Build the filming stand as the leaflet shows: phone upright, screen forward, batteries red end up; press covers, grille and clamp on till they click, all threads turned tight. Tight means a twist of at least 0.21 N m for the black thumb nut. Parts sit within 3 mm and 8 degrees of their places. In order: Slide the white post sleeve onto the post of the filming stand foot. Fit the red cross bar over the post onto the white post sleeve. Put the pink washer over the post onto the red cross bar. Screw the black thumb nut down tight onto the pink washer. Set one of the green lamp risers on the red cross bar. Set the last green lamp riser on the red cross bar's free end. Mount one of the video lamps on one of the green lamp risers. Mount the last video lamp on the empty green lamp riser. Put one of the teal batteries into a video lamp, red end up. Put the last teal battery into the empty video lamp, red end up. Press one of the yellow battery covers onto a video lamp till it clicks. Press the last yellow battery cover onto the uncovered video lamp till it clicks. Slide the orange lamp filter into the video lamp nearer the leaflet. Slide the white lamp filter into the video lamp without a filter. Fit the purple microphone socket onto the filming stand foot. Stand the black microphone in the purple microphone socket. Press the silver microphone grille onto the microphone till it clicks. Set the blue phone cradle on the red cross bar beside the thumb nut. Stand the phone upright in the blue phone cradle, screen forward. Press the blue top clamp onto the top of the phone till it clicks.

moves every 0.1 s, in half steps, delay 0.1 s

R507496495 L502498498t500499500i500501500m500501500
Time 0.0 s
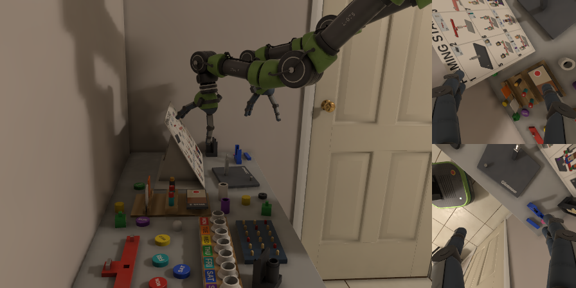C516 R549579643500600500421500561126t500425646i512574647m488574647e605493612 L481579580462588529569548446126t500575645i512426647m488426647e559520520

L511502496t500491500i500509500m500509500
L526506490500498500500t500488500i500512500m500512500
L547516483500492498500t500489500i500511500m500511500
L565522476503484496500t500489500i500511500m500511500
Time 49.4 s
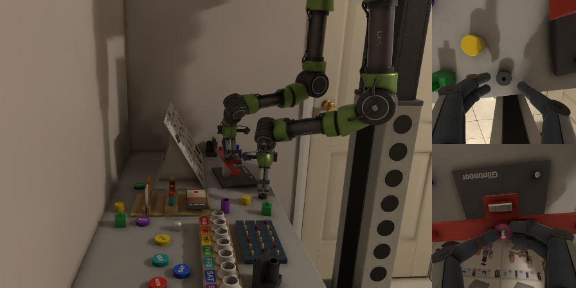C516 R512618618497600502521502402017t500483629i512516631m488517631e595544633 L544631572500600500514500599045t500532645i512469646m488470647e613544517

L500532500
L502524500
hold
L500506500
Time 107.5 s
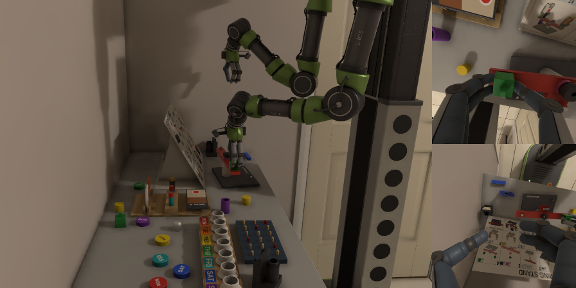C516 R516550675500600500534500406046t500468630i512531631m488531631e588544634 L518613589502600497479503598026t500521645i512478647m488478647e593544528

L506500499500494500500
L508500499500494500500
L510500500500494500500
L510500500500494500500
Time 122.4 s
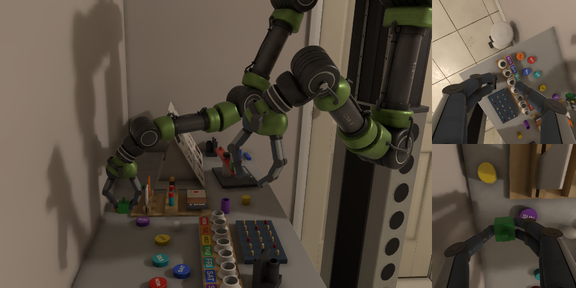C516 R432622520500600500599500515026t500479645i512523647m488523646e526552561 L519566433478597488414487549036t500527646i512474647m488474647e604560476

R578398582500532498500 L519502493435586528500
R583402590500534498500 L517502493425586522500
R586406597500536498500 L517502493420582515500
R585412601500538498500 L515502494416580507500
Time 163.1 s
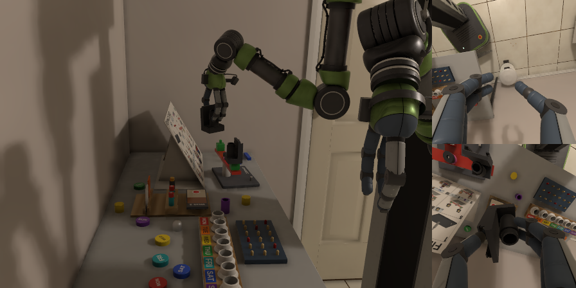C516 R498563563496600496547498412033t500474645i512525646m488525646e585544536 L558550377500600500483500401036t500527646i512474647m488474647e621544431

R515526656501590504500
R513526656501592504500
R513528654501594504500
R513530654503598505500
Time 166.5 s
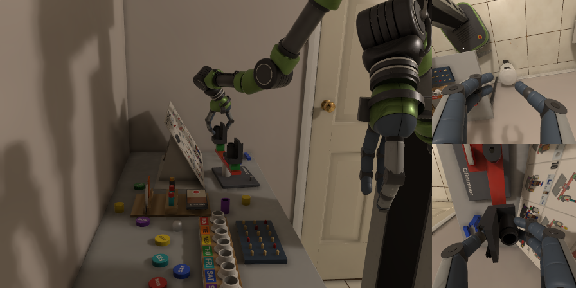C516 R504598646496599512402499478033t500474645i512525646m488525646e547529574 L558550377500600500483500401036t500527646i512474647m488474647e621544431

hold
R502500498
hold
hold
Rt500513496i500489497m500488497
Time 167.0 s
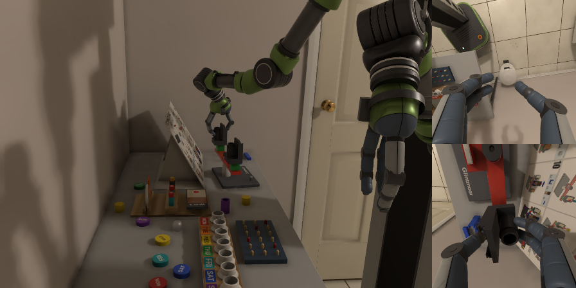C516 R504599646497599512402499478034t500474645i512525646m488525646e547529574 L558550377500600500483500401036t500527646i512474647m488474647e621544431

Rt500499500i500499500m500499500
R502498498t500499500i500501500m500501500
Rt500498500i500503500m500503500
Rt500498500i500503500m500503500
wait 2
Ri500502500m500501500
R502490500t500499500
R504476501
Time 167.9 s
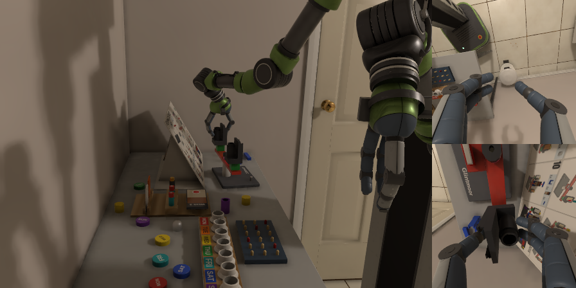C516 R504599646496599512402499478042t500470645i512529647m488529647e547529574 L558550377500600500483500401036t500527646i512474647m488474647e621544431

R504456501
R504436499
R497424483500492500500
R489418458498478500500
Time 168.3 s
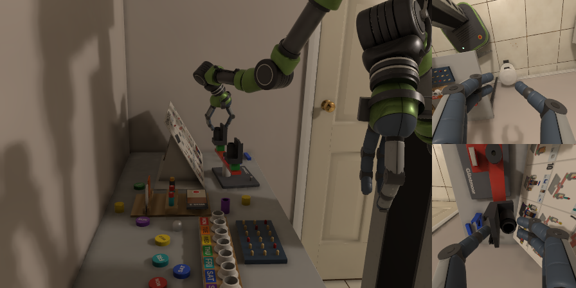C516 R504591646496599512403499478043t500469645i512530647m488529647e548529573 L558550377500600500483500401036t500527646i512474647m488474647e621544431

R476430423498458498500
R465452393496442497500
R456478371496430497500
R453496363496424497500
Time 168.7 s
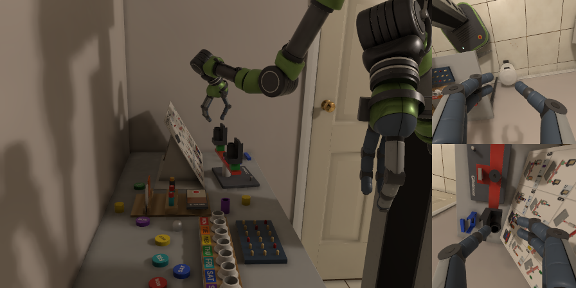C516 R499580633495599509412500453043t500469645i512530647m488529647e551534565 L558550377500600500483500401036t500527646i512474647m488474647e621544431

R454508361496422497500
R453514363496424497500
R453518363496424497500
R453524363497424495500
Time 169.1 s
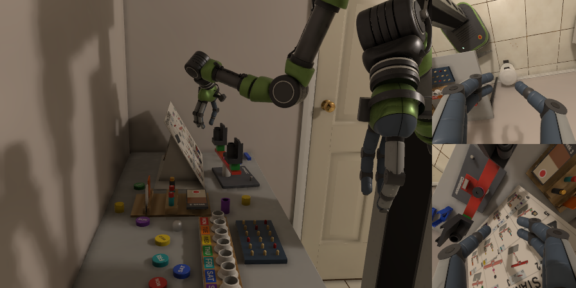C516 R490582608494600505442500418043t500469645i512530647m488530647e557539551 L558550377500600500483500401036t500527646i512474647m488474647e621544431

R453528363499424496500
R453532365498424498500
R453536365498426498500
R455540367498426498500
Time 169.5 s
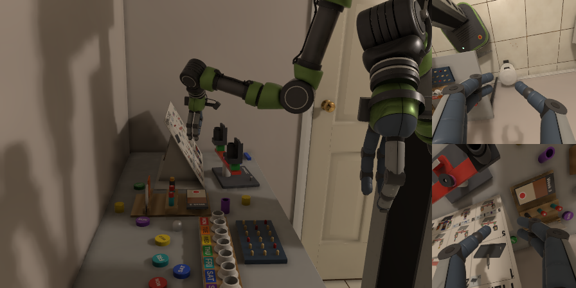C516 R481587584495600501485501401043t500469645i512530647m488530647e563542543 L558550377500600500483500401036t500527646i512474647m488474647e621544431

R454544369499426496500
R454550371499428496500
R455554375498432498500
R460558384500436498500
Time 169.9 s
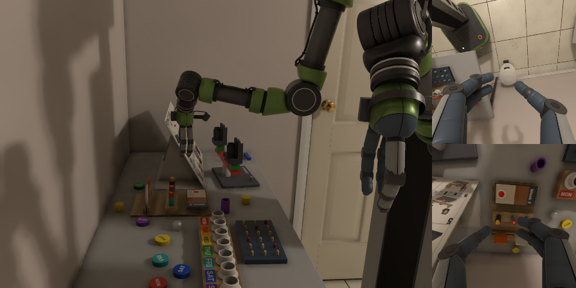C516 R472595561499600500530500405043t500469645i512530647m488530647e565543538 L558550377500600500483500401036t500527646i512474647m488474647e621544431

R466560399500444498500
R473560419500456500500
R481556442500468500500
R489548466500480502500
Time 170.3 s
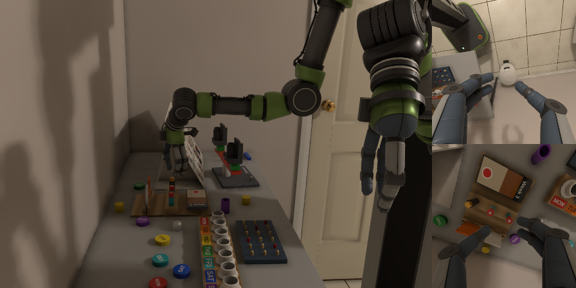C516 R466606543500600500559500419043t500469645i512530647m488530647e563542535 L558550376500600500483500401036t500527646i512474647m488474647e621544431

R495536483
R499520494498496502500
hold
hold
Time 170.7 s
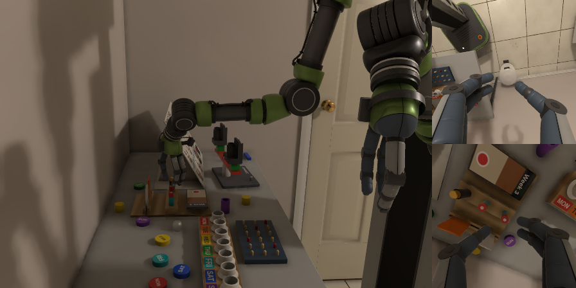C516 R465612540500600500564500423043t500469645i512530647m488530647e562542534 L558550377500600500483500401036t500527646i512474647m488474647e621544431

R502498500500500500500
R502498500
R502502500t500504500i500495500m500495500
R502512502
R502524502t500504500i500495500m500495500
R499534504i500498500
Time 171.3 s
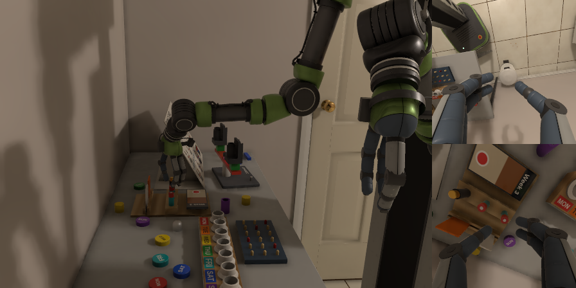C516 R465613540500600500564500423038t500472645i512527647m488526647e561542534 L558550377500600500483500401036t500527646i512474647m488474647e621544431

R500538502t500510497i500492498m500492498
R500538502500500498500t500503499i500497499m500497499
R500534500t500509498i500493498m500493498
R502526500t500496502i500503501m500504501
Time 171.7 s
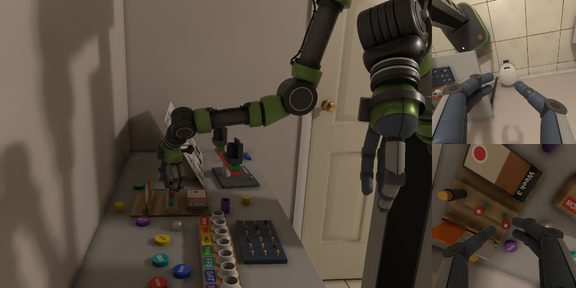C516 R465619541500600500564500423025t500479644i512521645m488520646e559541534 L558550377500600500483500401036t500527646i512474647m488474647e621544431

R502518500
hold
hold
hold
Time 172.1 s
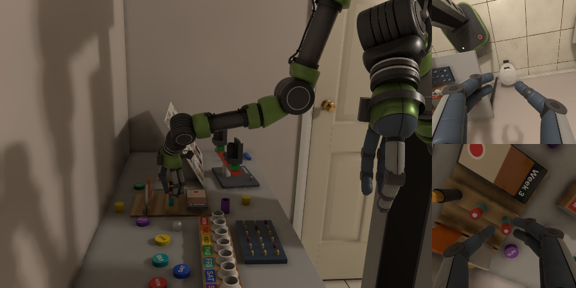C516 R465623541501600500564499423030t500476645i512523646m488523646e558541534 L558550377500600500483500401036t500527646i512474647m488474647e621544431

R502498500
hold
Rt500505500i500496500m500495500
hold
Rt500505500i500496500m500495500
Rt500505500i500496500m500495500
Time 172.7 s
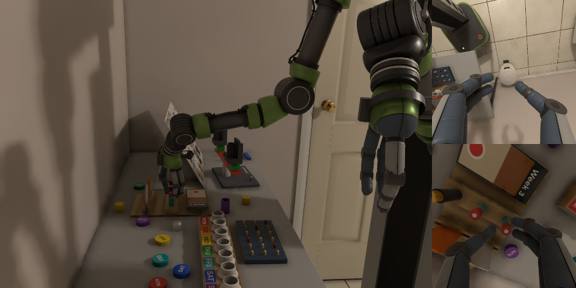C516 R465623541501600500564500423024t500479646i512520646m488520646e558541534 L558550377500600500483500401036t500527646i512474647m488474647e621544431

Rt500505500i500496500m500495500
Rt500505500i500496500m500495500
Rt500505500i500496500m500495500
Rt500505500i500496500m500495500
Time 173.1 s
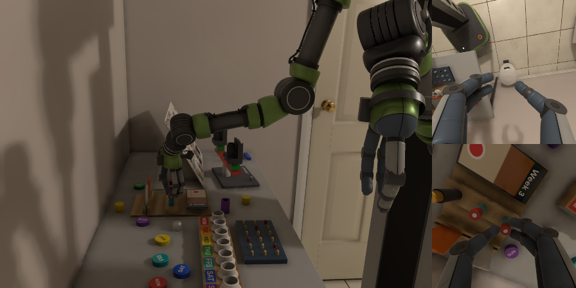C516 R465623541501600500564500423014t500485646i512516646m488515647e558541534 L558550377500600500483500401036t500527646i512474647m488474647e621544431

Rt500503500i500496500m500499500
Rt500499500i500496501
Rt500504498i500498499m500496498
Rt500510496i500495498m500491497
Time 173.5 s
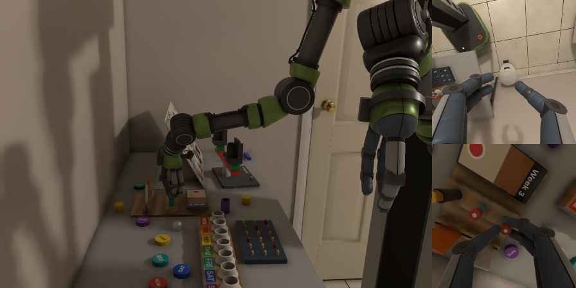C516 R465623541501600500564500423011t500486646i512513647m488514647e558541534 L558550377500600500483500401036t500527646i512474647m488474647e621544431

Rt500514494i500493496m500490496
Rt500512495
R502490500i500492497
R502474500t500510496
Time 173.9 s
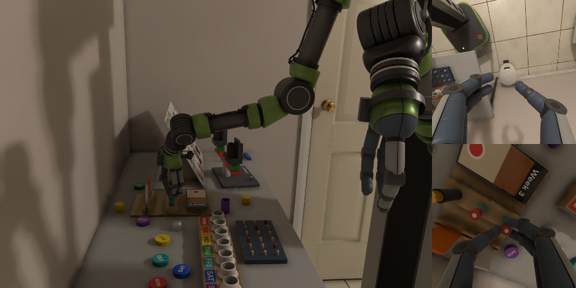C516 R465623541501600500564499423007t500488645i512513646m488513646e558541534 L558550377500600500483500401036t500527646i512474647m488474647e621544431

R505452505500502502500m500490497
R513432510500506500500
R528418525500512500500
R548410544500520500500t500511496i500492497m500489496
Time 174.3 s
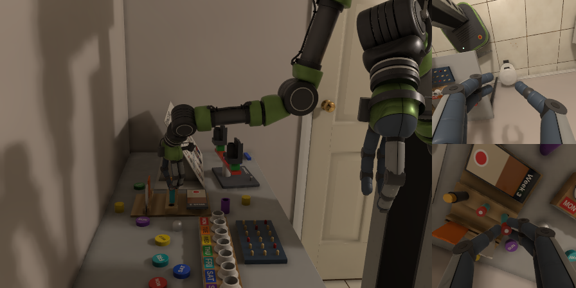C516 R466615542500600500563500422007t500488645i512513646m488513647e561542534 L558550377500600500483500401036t500527646i512474647m488474647e621544431

R570408566498528498500t500512495i500490496m500488495
R584408581498534498500t500514494i500489496m500487495
R591410588498538498500t500515493i500489495m500486494
R597412591498540498500
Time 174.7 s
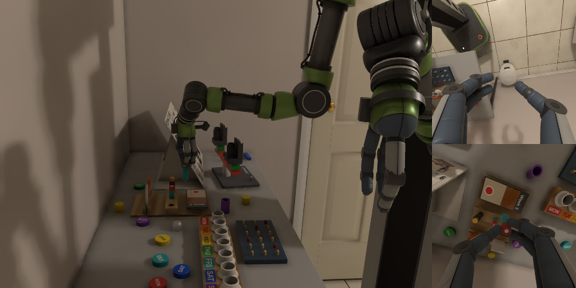C516 R477598553501600499549499413007t500489645i512512646m488513647e571544536 L558550377500600500483500401036t500527646i512474647m488474647e621544431

R598416593498542498500
R600420593498542498500
R598426595498542498500
R596432593498540498500
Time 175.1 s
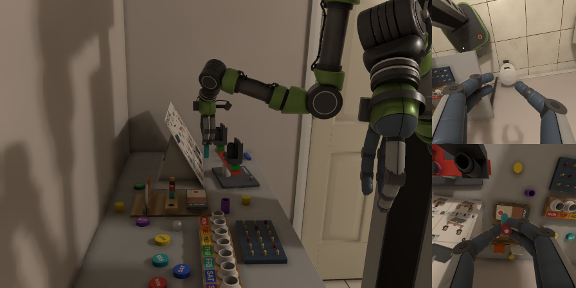C516 R494584569501600497525497403006t500489645i512512646m488513647e581544537 L558550377500600500483500401036t500527646i512474647m488474647e621544431

R591444586500538498500
R581456576500534498500
R567474564500528498500
R549494548500520498500
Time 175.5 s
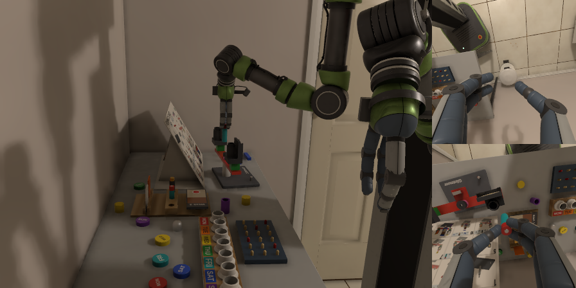C516 R509574583500600496503496400006t500489645i512512646m488513647e585544535 L558550377500600500483500401036t500527646i512474647m488474647e621544431

R532506529500512498500
R516506515500506500500t500509496i500493497m500490496
hold
hold
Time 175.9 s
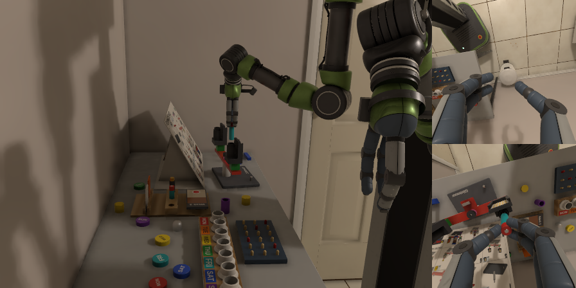C516 R515575588500600496496496400007t500489645i512512646m488513647e586544534 L558550377500600500483500401036t500527646i512474647m488474647e621544431

hold
R502500500
R504502503
R504506503
R504508503500500502500
R502508500
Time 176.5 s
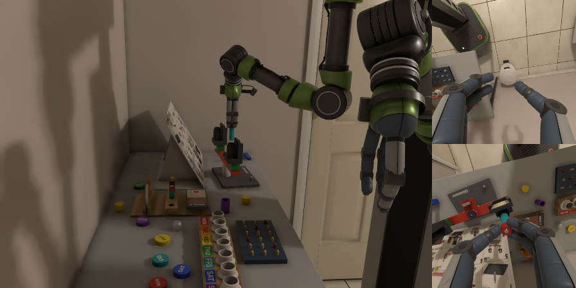C516 R515575589500600496496496400007t500488645i512512646m488513647e586544534 L558550377500600500483500401036t500527646i512474647m488474647e621544431

R502510500
R502510500
R504512501
R504512501
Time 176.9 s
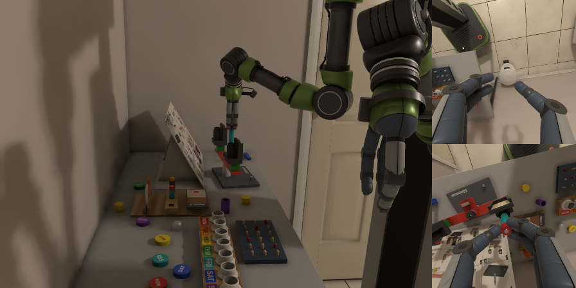C516 R515577589499600496496496400007t500488645i512512646m488513647e587544534 L558550377500600500483500401036t500527646i512474647m488474647e621544431

R502512500
R502512500
R502512500
R502512500
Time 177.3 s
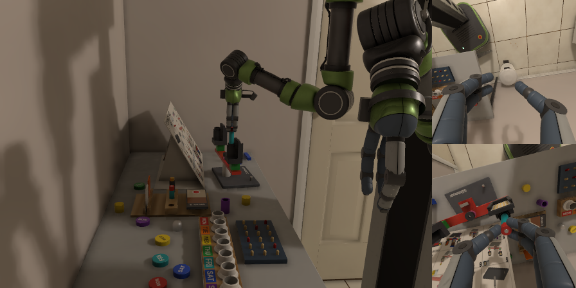C516 R515580589499600496496496400007t500488645i512512646m488513647e588544534 L558550377500600500483500401036t500527646i512474647m488474647e621544431

R502512500
R502510500
R502510500
R502512500
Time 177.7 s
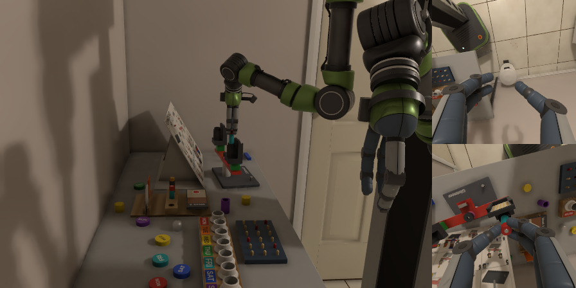C516 R515582589499600496496495400007t500488645i512512646m488513647e588544533 L558550377500600500483500401036t500527646i512474647m488474647e621544431

R502512500
R504512501
R502512500
R502512500
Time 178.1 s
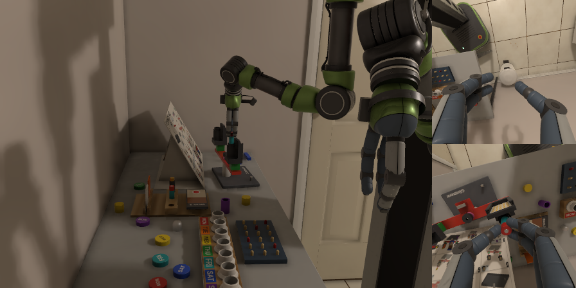C516 R515584589499600495496495400007t500488645i512512646m488513647e589544533 L558550377500600500483500401036t500527646i512474647m488474647e621544431

R502510500
R502510500
R502512500
R502512500
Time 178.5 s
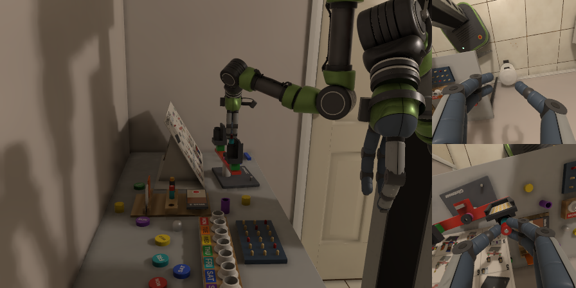C516 R515586589499600496496496400007t500488645i512512646m488513647e589544533 L558550377500600500483500401036t500527646i512474647m488474647e621544431

R502512500
R502512500
R504512501
R504510501
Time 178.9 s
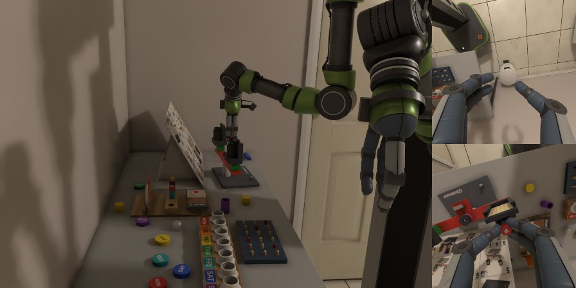C516 R515589589499600496496496400007t500488645i512512646m488513647e589544533 L558550377500600500483500401036t500527646i512474647m488474647e621544431

hold
hold
hold
Rt500507498i500494498m500492497
R502498500t500502499i500498499m500497499
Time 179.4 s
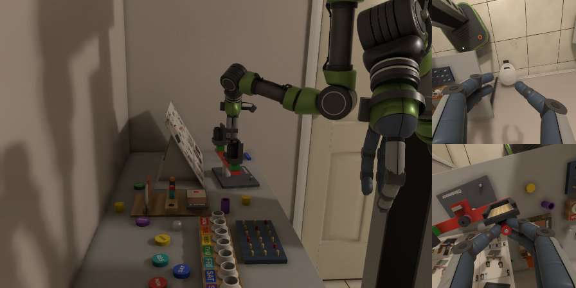C516 R515590589499600496496496400007t500488645i512512646m488513647e590544532 L558550377500600500483500401036t500527646i512474647m488474647e621544431

R502496500t500499500i500501500m500501500
Rt500498500i500502500m500502500
Rt500497500i500503500m500503500
Ri500503500m500503500
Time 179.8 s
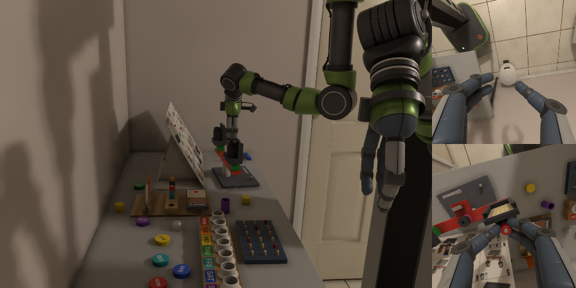C516 R515590589499600496496496400011t500486645i512514646m488514647e590544532 L558550377500600500483500401036t500527646i512474647m488474647e621544431

hold
Rt500498500i500501500
R502498500
R500486500
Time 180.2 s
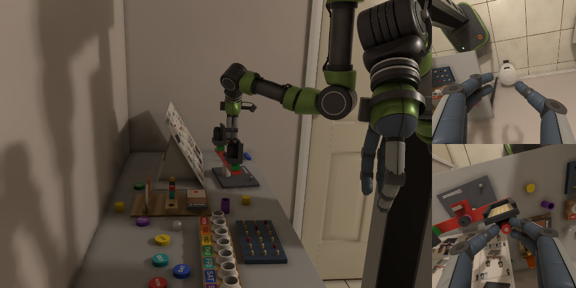C516 R515590589499600496496496400016t500484645i512517646m488517647e590544532 L558550377500600500483500401036t500527646i512474647m488474647e621544431

R496472497t500499500
R477470482502492500500
R453478466502484500500
R427498450502476500500
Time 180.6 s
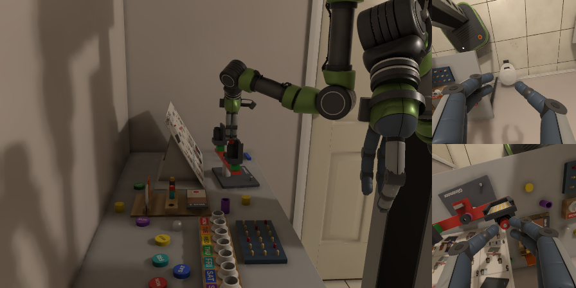C516 R514586588499600496497496400017t500482645i512517646m488517647e589544533 L558550377500600500483500401036t500527646i512474647m488474647e621544431

R409518439502470500500
R396534428502466500500
R389544423502464500500
R387552421502464500500
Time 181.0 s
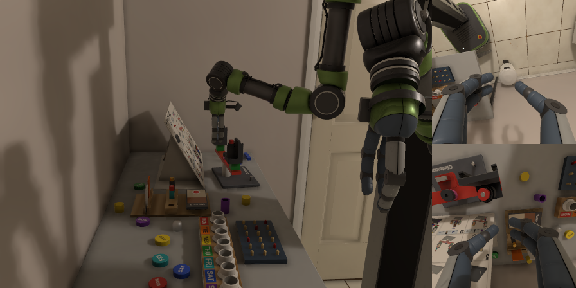C516 R498588578500600498514498401017t500482645i512517646m488517647e582544536 L558550376500600500483500401036t500527646i512474647m488474647e621544431

R389558421502464500500
R394562426502466502500
R404562432502468502500
R420560444500474502500
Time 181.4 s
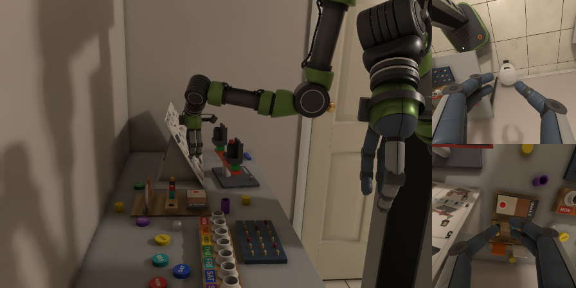C516 R478598564501600500535499406017t500482645i512517646m488517647e570543538 L558550377500600500483500401036t500527646i512474647m488474647e621544431

R436556455500478502500
R456550469500486502500
R473540479500490502500
R487524490
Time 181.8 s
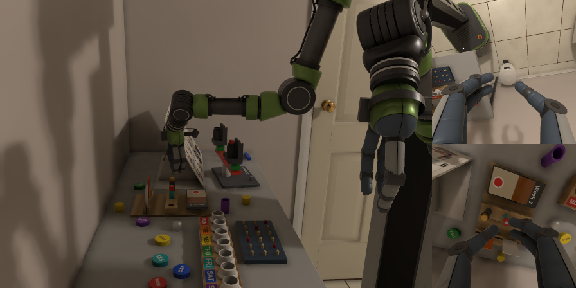C516 R466609556501600500548500412017t500482645i512517646m488517647e559541537 L558550377500600500483500401036t500527646i512474647m488474647e621544431

R498512498
hold
hold
hold
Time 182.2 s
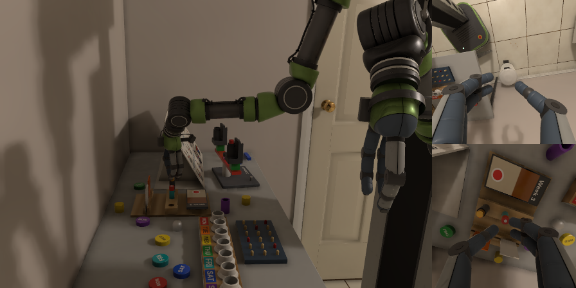C516 R464612554501600500550500413017t500482645i512517646m488517647e557541537 L558550377500600500483500401036t500527646i512474647m488474647e621544431

hold
hold
hold
R502496502
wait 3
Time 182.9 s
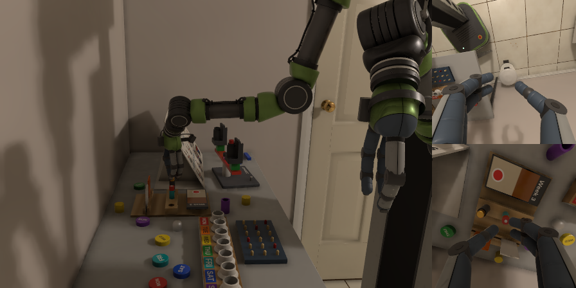C516 R464612555501600500550500413017t500482645i512517646m488517647e558541537 L558550377500600500483500401036t500527646i512474647m488474647e621544431

Rt500496500i500505500m500504499
Rt500493500i500507500m500507499
Rm500506500
Rt500496500
R502500500
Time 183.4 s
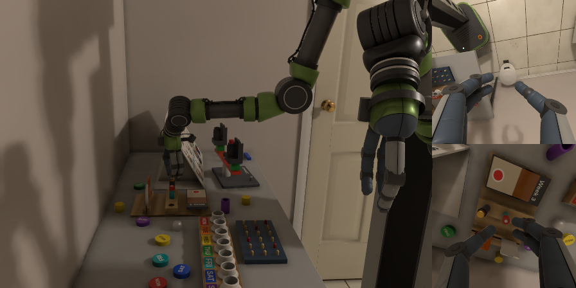C516 R464612555501600500550500413028t500477645i512522646m488522646e558541537 L558550377500600500483500401036t500527646i512474647m488474647e621544431

R500508500m500501500
R500518500
R500528498500500502500
R498534498
